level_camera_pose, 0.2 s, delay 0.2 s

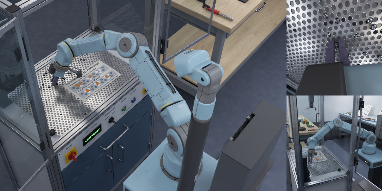R -364 1281 1256, -41 90 -14, -31 1 95, 11. Base. Camera 2100, 3 73 68, 100 -3 0
R409820564459590486469501595011 B500500500

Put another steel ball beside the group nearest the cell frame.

R409821564459590486469501595017
